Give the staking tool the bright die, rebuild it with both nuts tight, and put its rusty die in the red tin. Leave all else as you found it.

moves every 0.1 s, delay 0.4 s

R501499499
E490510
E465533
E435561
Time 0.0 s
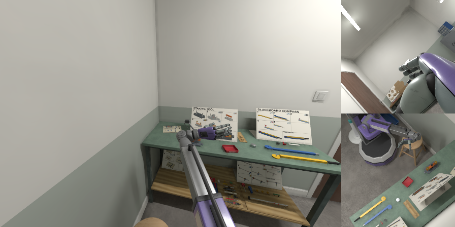C519 R572573405586483547542472414093t515490622i521603619m504605623r487605619l472601598e523598380 E514519

E416579
E418577
E442554
hold
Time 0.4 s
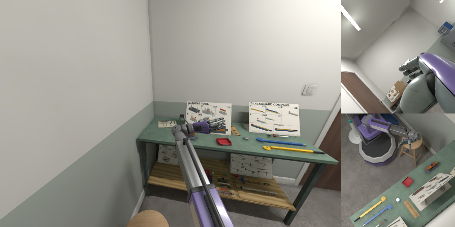C523 R559571410583483554548472417093t515490622i521603619m504605623r487605619l472601598e512596382 E509523

hold
hold
hold
hold
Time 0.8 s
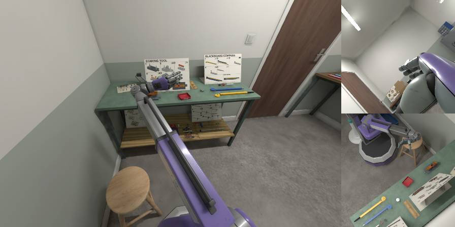C541 R497564420561483577572472437093t515490622i521603619m504605623r487605619l472601598e461589379 E491540

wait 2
R501496499
R501491499e500492500
R502485499e500486500
R502480499e501481500
R501475499e499477500
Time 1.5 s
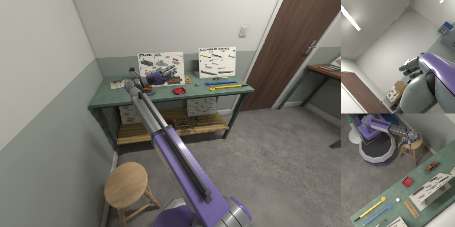C541 R494563421560483578573472438093t515490622i521603619m504605623r487605619l472601598e459589378 E490541

R501473499e499475500
R501473499e500474500
R502475500e501476501
R501476500e500476500
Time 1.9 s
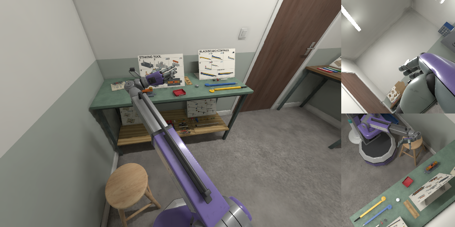C541 R495563420560483578573472438093t515490622i521603619m504605623r487605619l472601598e459587378 E490541

R501476499e500477500
R502476499e500477500
R502476499e500477500
R502474499e500475500
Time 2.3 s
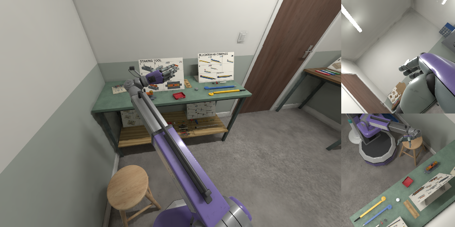C541 R494562421560483578573472438093t515490622i521603619m504605623r487605619l472601598e459586378 E490541

R501474499e499475500
R501474499e500475500
R501476500e500477501
R502478499e500478500
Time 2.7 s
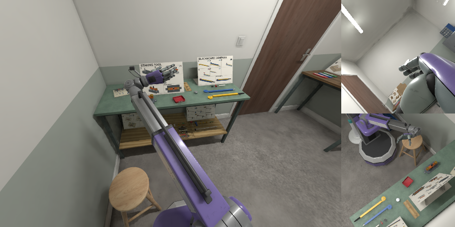C541 R495562420560483578573472438093t515490622i521603619m504605623r487605619l472601598e459588378 E490541

R502476499e500477500
R502475499e500476500
R501476499e500477500
R501481499e500481500
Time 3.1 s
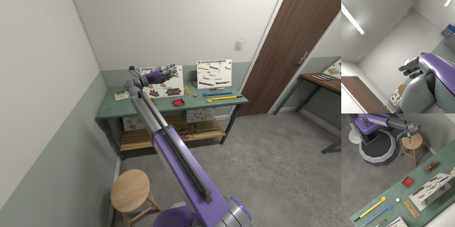C541 R494562421560483578573472438093t515490622i521603619m504605623r487605619l472601598e459586378 E490541

R502486499e500486500
R502492500
hold
hold
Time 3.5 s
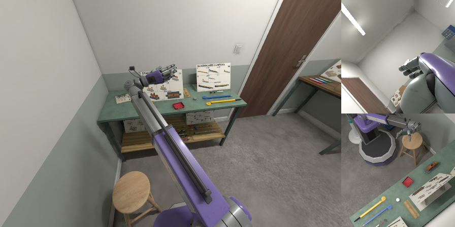C541 R494562420560483578573472438093t515490622i521603619m504605623r487605619l472601598e459587378 E490541

hold
hold
R502498499
B504496500
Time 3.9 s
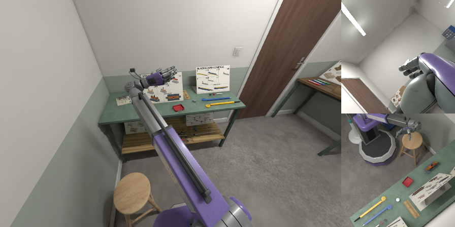C541 R494564421560483578573472438093t515490622i521603619m504605623r487605619l472601598e459590378 E490541

B513487500
B523476500
B532467500
B538461500
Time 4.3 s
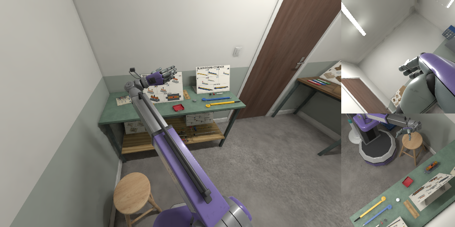C541 R495564421560483578573472438093t515490622i521603619m504605623r487605619l472601598e459590378 E490541

B540459500
B537462500
B530469500
B521478500
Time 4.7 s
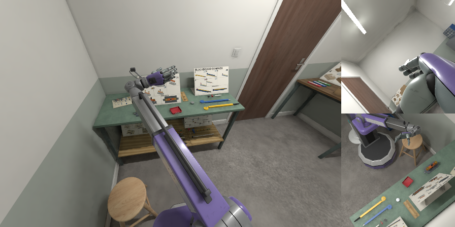C541 R495564421560483578573472438093t515490622i521603619m504605623r487605619l472602598e460589379 E490541

B511489500
B508496500
B516496500
B529493500
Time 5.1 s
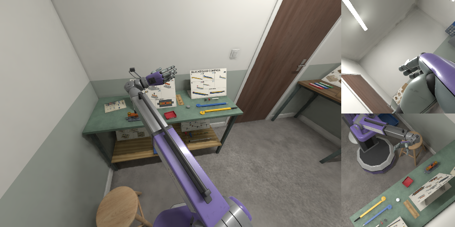C541 R494564420560483578573472438093t515490622i521603619m504605623r487605619l472602598e458590376 E490541

B541490500
B549488500
B554487500
B555486500
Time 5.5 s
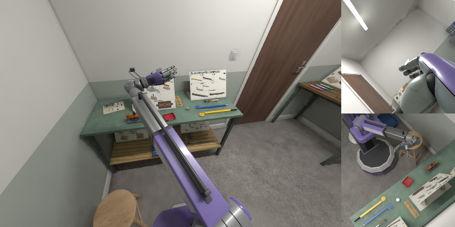C541 R494563421560482578573472438093t515490622i521603619m504605623r487605619l472602598e459589377 E490541

B554486500
B548488500
B539491500
B528493500
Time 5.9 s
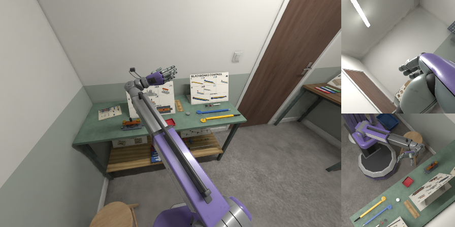C541 R495564421560483578573472438093t515490622i521603619m504605623r487605619l472602598e459589375 E490541

B515496500
hold
hold
hold
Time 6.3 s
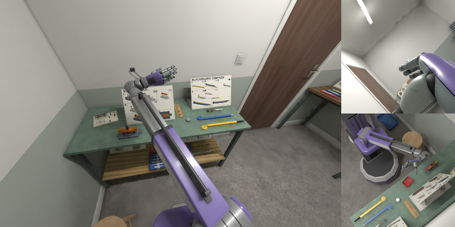C541 R495564420560483578573472438093t515490622i521603619m504605623r487605619l472602598e459589376 E490541

hold
hold
hold
hold
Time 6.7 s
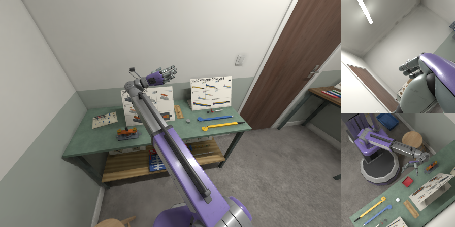C541 R494564420560482578573472438093t515490622i521603619m504605623r487605619l472602598e459589378 E490541

hold
Ri501500500r500493502l500498501
Ri502500500m501500500r500464501l501481507
Ri502500500m502500500r501442485l504457503
Rm502500500r503439464l509440482
Rr504461462l509452467
Rr503484472l507474470
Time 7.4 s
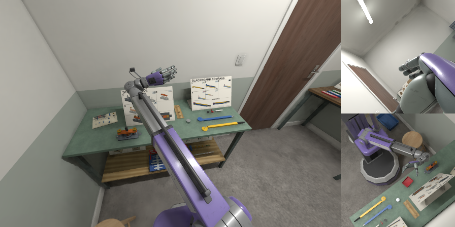C541 R494564421560483578573472438093t515490622i522603619m504605623r487594622l472597601e459589378 E490541

Rl503493484
hold
R499497501501498499500t500504500i500497501m500496500r500500497l501500498
R495493503502495496500t500507500i500494502m500493500
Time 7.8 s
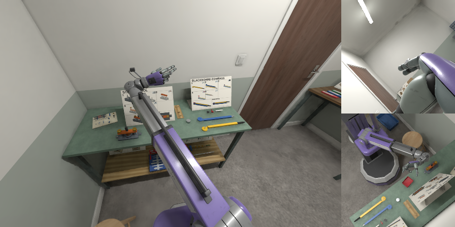C541 R494564421560483578573472438093t515490622i523603619m506605623r491532584l480534577e459589378 E490541

R488488506503491493500t500510500i500491503m500490500
R482483510505487490500t500511500i500492502m500489500
R472479512506481486500t500511500i500491502m500489500
R462477513506476483500t500511500i500491501m500489500
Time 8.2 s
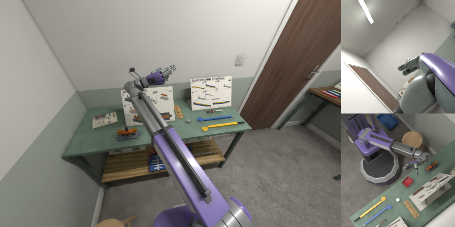C541 R493563421557480579574471439092t515494622i523601620m506602623r491532579l482533571e459590378 E490541

R452478511505473480500t500510500i500490501m500489500
R445482510504472479500t500507500i500489500m500489500
R440488506502471478500t500506500i500490500m500495500
R436494503500470478500t500505500i500496500m500495500
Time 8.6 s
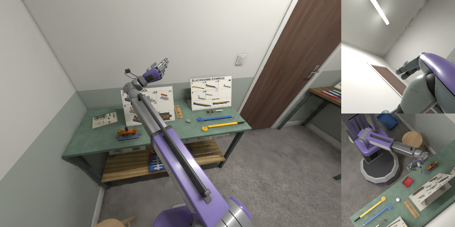C541 R484556426537468587580463452070t515505622i523591622m506590623r491532578l482533571e459590376 E490541

R435502499498471478500t500506500i500496500
R436509496496472478500t500503499i500495500m500494499r500499499l501499499
R438517493493474478500t502523494i499483498m500484496r500499496l501499497
R440524490491475477500t500497500i501500500m501500500r500499500l501500500
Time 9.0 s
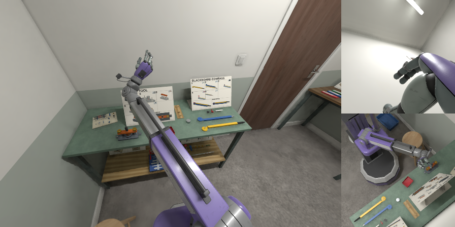C541 R459549430493460591579442481049t515515622i523578623m506579623r491532578l482533571e458593371 E490541

R443532487489477477500t499496501i501504500m500505501r500500501
R447539485487478477500t499490502
R453545484485480477500i500503500l500500501
R459551483484482476500
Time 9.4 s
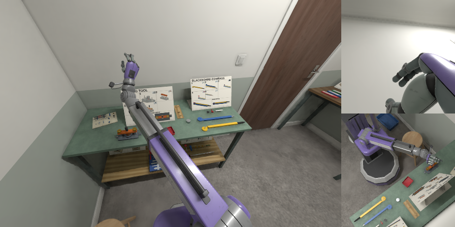C541 R428556428446478582556419515023t516529620i523567622m506567621r492531577l482532569e457596365 E490541

R466556481482485476500
R472560479481487476500
R480562478480490476500
R489563478479493475500
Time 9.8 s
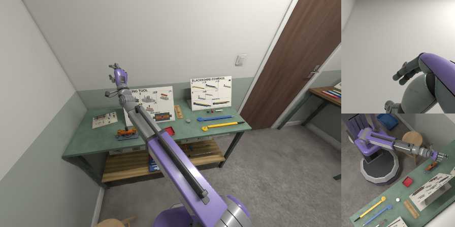C541 R409572423426508567526412539041t515520622i524575623m506576623r492531579l482532570e457598362 E490541

R498564478478496475500
R505563478479499475500
R513561477479501475500
R521559477479504475500
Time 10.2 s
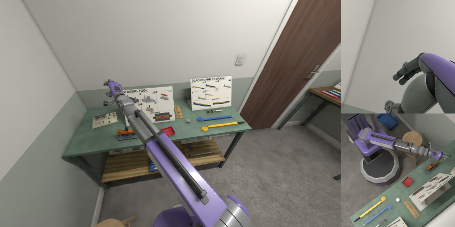C541 R399598414426547548491422562041t515520622i524575623m506576623r492531579l482532571e457601357 E490541

R529555477480507475500
R535551477481509475500
R538544477483511476500
R539536478485512478500
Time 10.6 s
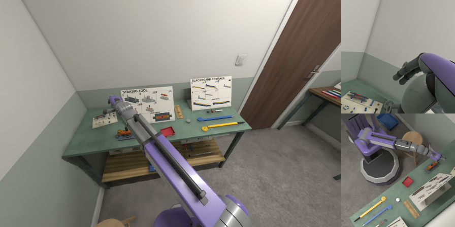C541 R403628404451583526468455583041t515520622i524575623m506576623r492531579l482532571e457604351 E490541

R535526481488511481500
R530518485490509484500
R522511490493507489500
R514506494496505493500
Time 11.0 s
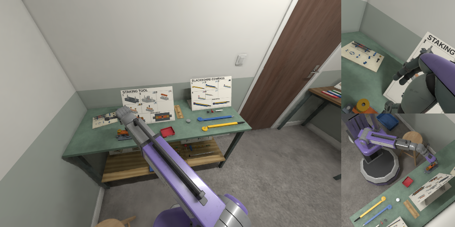C541 R419648394482598510471486595041t515520622i524575623m506576623r492531579l482532571e456606346 E490541

R507503496
hold
R501499499500500499500
hold
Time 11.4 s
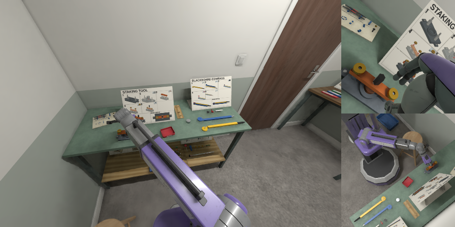C541 R428653389498600501480499598041t515520622i524575623m506576623r492531579l482532571e456607345 E490541

hold
hold
hold
R501498500
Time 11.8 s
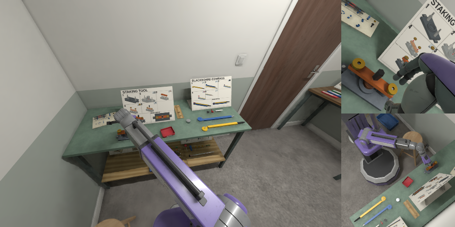C541 R429654389500600500482500598041t515520622i524575623m506576623r492531579l482532571e456607344 E490541

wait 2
R502500501
R503504505
R505510511
R506516518
R507521521500501500500
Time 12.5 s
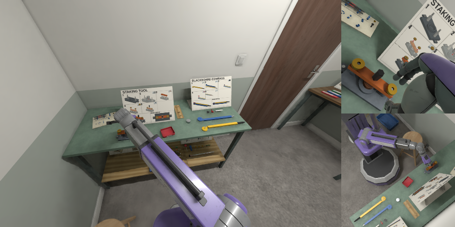C541 R429654389500600500481500598041t515520622i524575623m506576623r492531579l482532571e456607344 E490541

R506522517
R504522510
R503518505
R502514501
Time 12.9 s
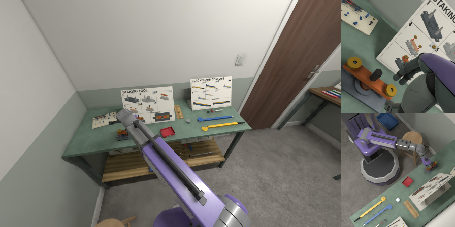C541 R431659394500600500481500598041t515520622i524575623m506576623r492531579l482532571e457612350 E490541

R501507500
R501502499
hold
hold
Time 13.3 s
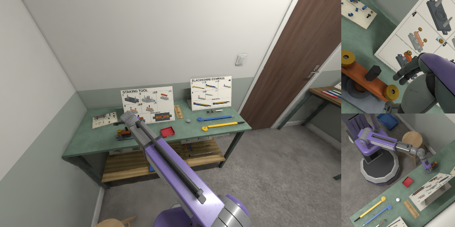C541 R432667398500600500482500598041t515520622i524575623m506576623r492531579l482532571e457617352 E490541

R511499489
R519499481
R508499483
R490499492
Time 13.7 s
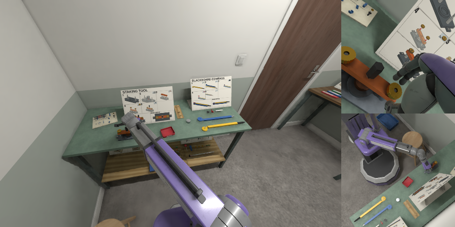C541 R432669398500600500482500598041t515520622i524575623m506576623r492531579l482532571e457619352 E490541

R478499493i498486500
R475499495i499484500m501498500
R480499515i499485500m502491499
R491499537i500495500m502486498
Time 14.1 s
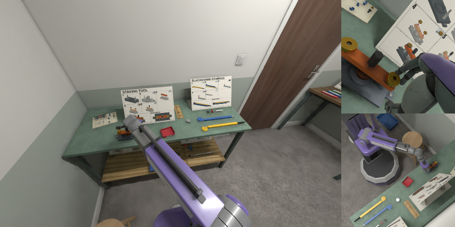C541 R435669393500600500482500598047t515520622i524587622m506576623r492531579l482532571e461619347 E490541

R506499535i500503500
R518499516i500505500m500499500
R526498505i500504500m499502500
R527499502t491506499
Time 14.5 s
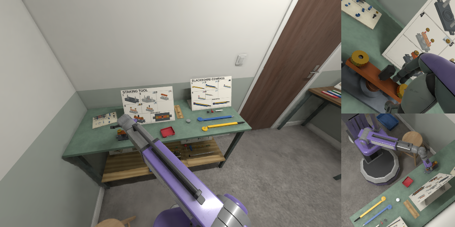C541 R427669399501600500482500598038t515519622i523570623m507575623r492531579l482532571e453619354 E490541

R522499484t489510499m500502500
R511500463t490513498
R495499465t498504499
R483499483t501500500
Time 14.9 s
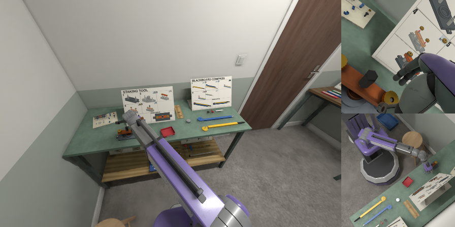C541 R435669404500600500482500598049t521511623i523575623m506575622r492531579l482532571e459619358 E490541

R475499492t503498500i501491500
R475499495i501486500
R481499515i500488500m501491500
R491499537t500499501i500496500m501487499
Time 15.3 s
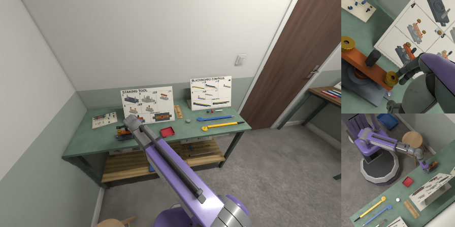C541 R435669393500600501483499598044t513522621i522586623m506576623r492531579l482532571e461619348 E490541

R506499535i500501500
R518499516i500503500m500499499
R526499506m500502500
R528499503t492506499
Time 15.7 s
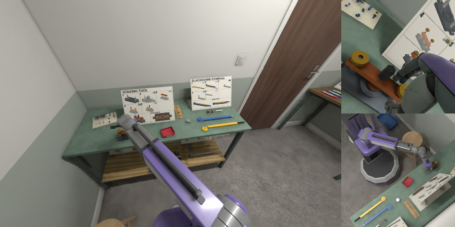C541 R427669397501600500482500598040t515520621i524572623m506577623r492531579l482532571e453619349 E490541

R522499483t489511498i500501500
R511499462t491514497
R495499464t498504499
R483499483t501499500
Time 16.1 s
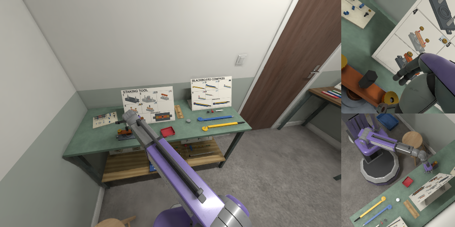C541 R435669404500600500482500598051t520510623i524575623m507575623r492531579l482532571e459619358 E490541

R475499492t503498501i501490500
R475499495t502498501i501486500
R481499515i499487500m501491499
R491499537i499496500m501487498
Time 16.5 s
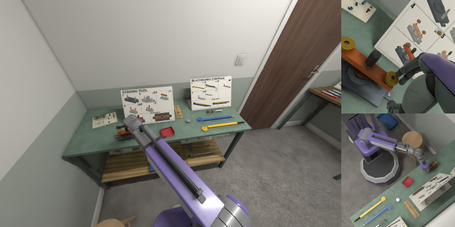C541 R434668393500600501483499598045t513521621i523586623m506577623r492531579l482532571e459619347 E490541

R507499535i500502500
R518499516m500499500
R526498506m500502500
R527499502t491506499
